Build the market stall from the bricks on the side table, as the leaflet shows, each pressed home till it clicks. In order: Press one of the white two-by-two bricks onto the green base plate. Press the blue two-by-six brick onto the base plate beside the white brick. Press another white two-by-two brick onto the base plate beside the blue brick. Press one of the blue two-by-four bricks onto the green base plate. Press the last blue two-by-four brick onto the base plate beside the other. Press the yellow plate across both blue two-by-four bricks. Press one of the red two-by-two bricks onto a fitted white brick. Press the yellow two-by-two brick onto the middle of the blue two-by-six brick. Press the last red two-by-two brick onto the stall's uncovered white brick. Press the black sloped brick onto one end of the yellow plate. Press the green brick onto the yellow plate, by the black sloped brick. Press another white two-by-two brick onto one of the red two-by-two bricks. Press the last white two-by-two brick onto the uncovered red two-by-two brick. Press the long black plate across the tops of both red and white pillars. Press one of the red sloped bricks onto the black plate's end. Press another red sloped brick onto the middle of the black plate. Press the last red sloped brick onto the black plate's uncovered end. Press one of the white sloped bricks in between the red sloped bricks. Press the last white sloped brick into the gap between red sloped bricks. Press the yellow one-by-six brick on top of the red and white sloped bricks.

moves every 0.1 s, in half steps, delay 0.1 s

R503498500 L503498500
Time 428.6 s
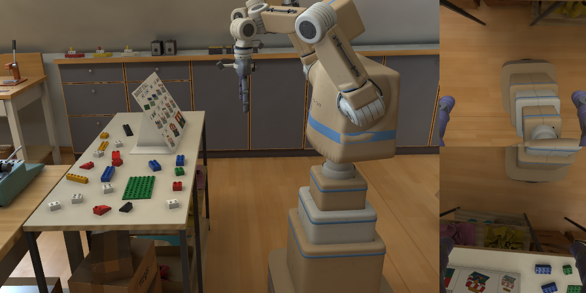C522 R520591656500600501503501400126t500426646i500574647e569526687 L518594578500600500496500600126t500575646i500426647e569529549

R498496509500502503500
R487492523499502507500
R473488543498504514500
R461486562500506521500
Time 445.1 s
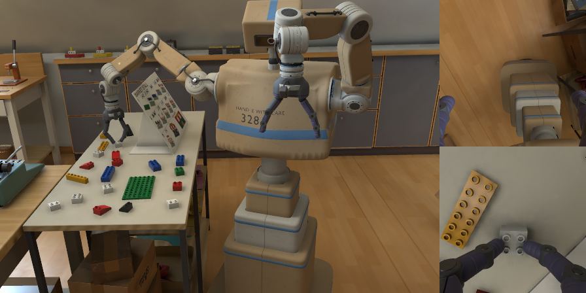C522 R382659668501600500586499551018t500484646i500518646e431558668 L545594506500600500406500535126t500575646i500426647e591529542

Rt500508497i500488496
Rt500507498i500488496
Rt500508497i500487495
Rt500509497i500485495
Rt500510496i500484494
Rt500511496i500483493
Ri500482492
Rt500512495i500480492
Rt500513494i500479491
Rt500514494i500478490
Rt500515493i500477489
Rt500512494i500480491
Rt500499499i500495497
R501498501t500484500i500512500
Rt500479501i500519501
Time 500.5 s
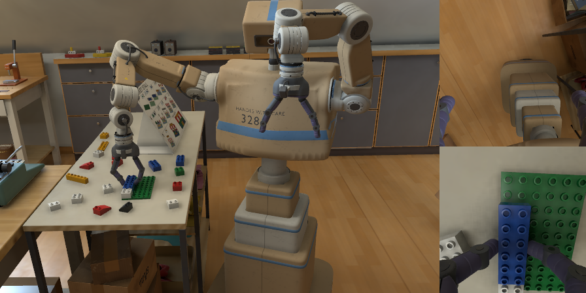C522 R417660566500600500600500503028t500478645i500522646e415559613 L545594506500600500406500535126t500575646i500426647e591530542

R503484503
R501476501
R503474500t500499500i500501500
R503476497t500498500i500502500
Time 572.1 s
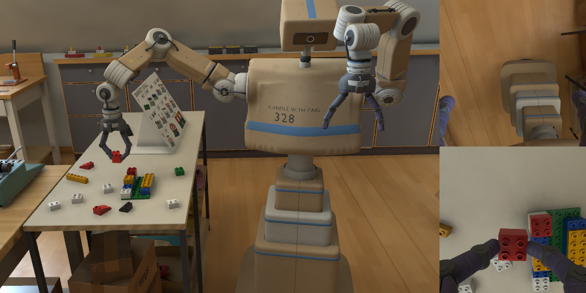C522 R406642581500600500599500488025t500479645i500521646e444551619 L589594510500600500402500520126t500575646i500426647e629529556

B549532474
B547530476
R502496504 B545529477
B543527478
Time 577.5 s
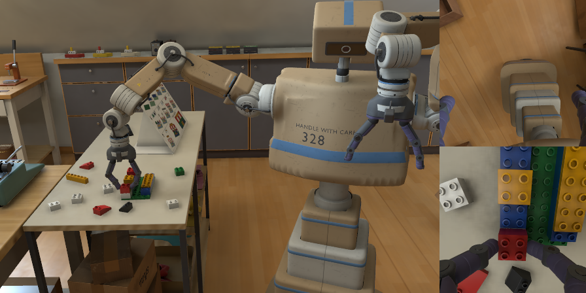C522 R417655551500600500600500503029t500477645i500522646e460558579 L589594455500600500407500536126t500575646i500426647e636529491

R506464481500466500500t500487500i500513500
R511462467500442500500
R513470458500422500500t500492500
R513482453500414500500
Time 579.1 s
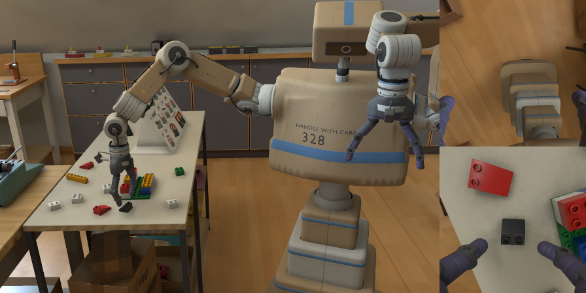C522 R422655531500600500532500595055t500464645i500535646e464553560 L589594455500600500407500536126t500575646i500426647e636529491

R501512501t500504501i500496501
R501526501
R501528501t500505500i500495500
R503520503t500505500i500495500
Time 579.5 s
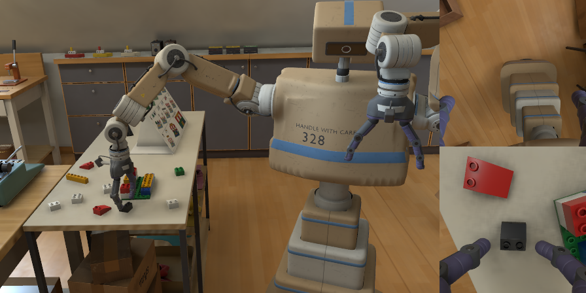C522 R422659531500600500532500595049t500467646i500533647e463555560 L589594455500600500407500536126t500575646i500426647e636529491

R503510503t500505500i500495500
R504502501t500505500i500495500
Rt500505500i500495500
Rt500505500i500495500
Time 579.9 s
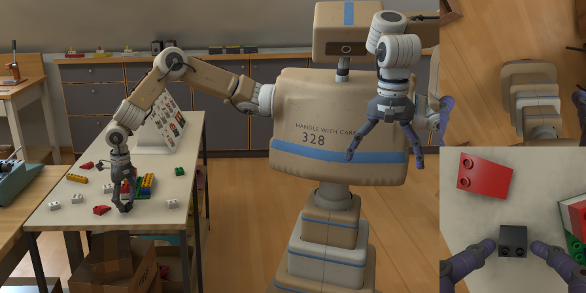C522 R422662531500600500532500595037t500474646i500527647e462557559 L589594455500600500407500536126t500575646i500426647e636529491

Rt500505500i500495500
Rt500505500i500495500
Rt500501500i500498500
Rt500509496i500486495
Rt500518492i500473488
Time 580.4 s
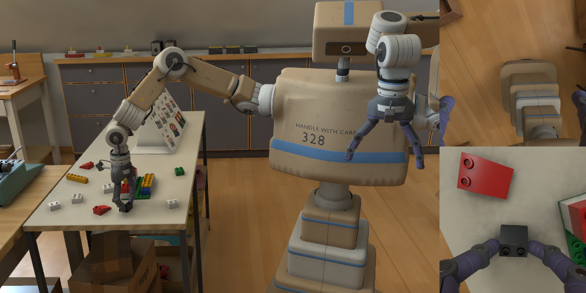C522 R422662531500600500532500595029t500478647i500523647e462557559 L589594455500600500407500536126t500575646i500426647e636529491

Rt500524489i500466483
R504494504500502500500t500522490
R515476519500516500500t500522490
R532456539500534500500
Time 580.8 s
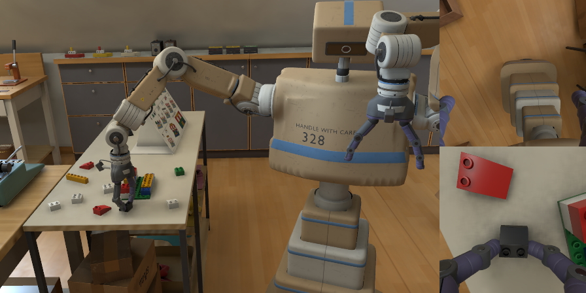C522 R422662531500600500533500594025t500480645i500522646e462557559 L589594455500600500407500536126t500575646i500426647e636529491

R549438565500558500500
R562432593500578500500
R557452607501586499500
R544478615501588499500e529482596
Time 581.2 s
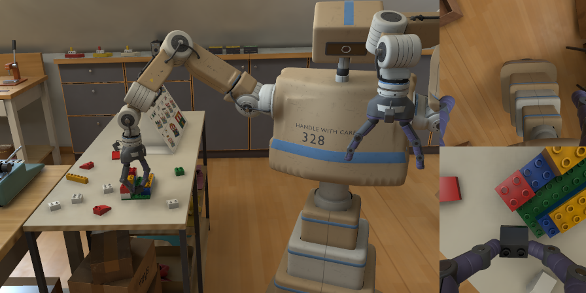C522 R431650544499600499567501574025t500480645i500522646e467546577 L589594455500600500407500536126t500575646i500426647e636529491

R519494608503582497500e524494575
R498498601503576497500e516504557
R487504574501556499500e505510534
R483508552501538499500
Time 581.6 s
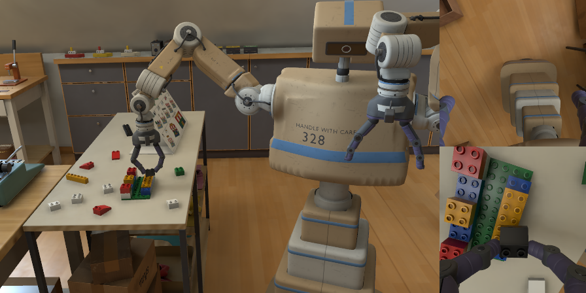C522 R435648567500600499598500522025t500480645i500522646e473545596 L589594456500600500407500536126t500575646i500426647e635529491

R489510525503520500500
R496508507501508501500
hold
hold
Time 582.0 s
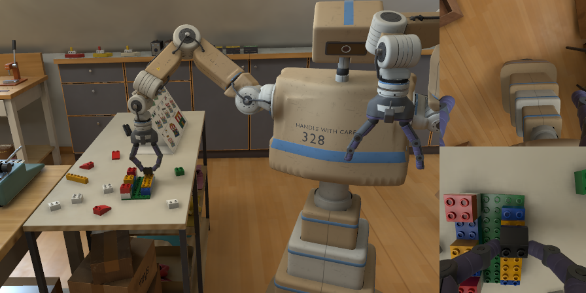C522 R433651574500600500600500503025t500480645i500522646e472547599 L589594455500600500407500536126t500575646i500426647e635529491

R503496503
hold
hold
R500502500
R500506500
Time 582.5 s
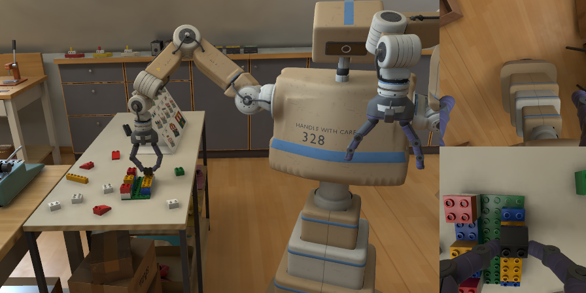C522 R433651574500600500600500503025t500480645i500522646e472547599 L589594455500600500407500536126t500575646i500426647e636529491

R500506500
R501504501
R501504501
R504504501
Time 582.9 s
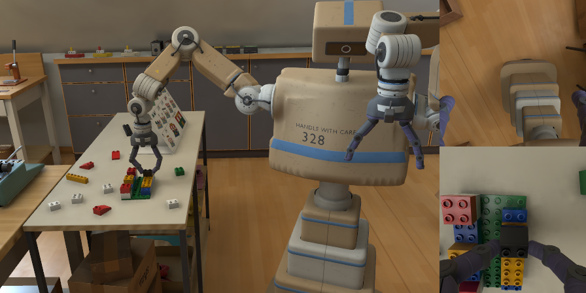C522 R432653574500600500600500503025t500480645i500522646e471548599 L589594455500600500407500536126t500575646i500426647e636529491

R504508501
R504512501
R506516503
R506518503
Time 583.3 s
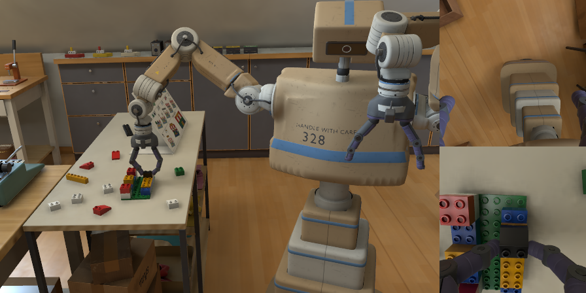C522 R432655574500600500600500503025t500480645i500521645e470549599 L589594455500600500407500536126t500575646i500426647e635529491

R504514501501500499500
R504512501
R504504501
R504496501
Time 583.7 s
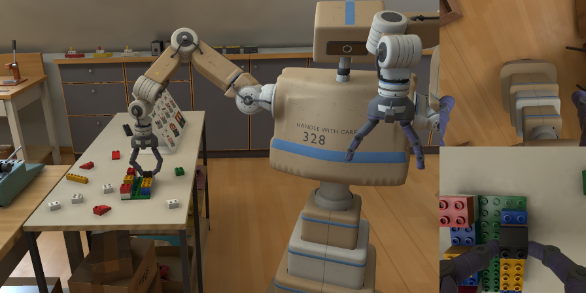C522 R432655574500600501600500503025t500480645i500521645e470549599 L589594455500600500407500536126t500575646i500426647e635529491

R504496501
R504496501
hold
hold
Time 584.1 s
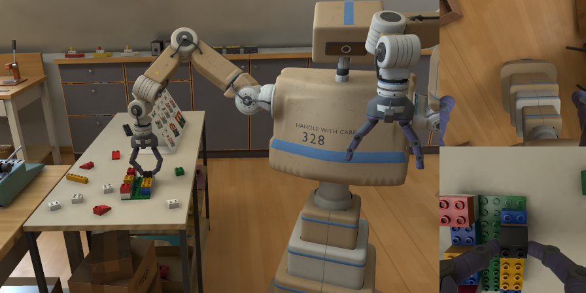C522 R432655574500600501600500503025t500479645i500521645e470549599 L589594456500600500407500536126t500575646i500426647e635529491

hold
R501496501t500517494i500475490
R501494501t500506498i500491497
R501494501t500499500i500501500
R502490504t500497500i500503500
R504474525500494500500t500495500i500504500
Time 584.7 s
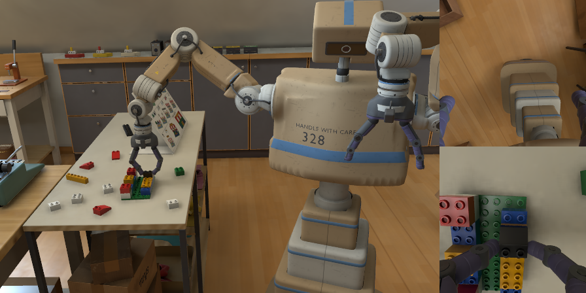C522 R432654574500600501600500503029t500478645i500523646e470549599 L589594455500600500407500536126t500575646i500426647e636529491

R511456550500488500500t500487500i500512500
R548446570499480501500t500489501i500511501
R586452578499474501500e583470578
R603492565500474500500e569512600
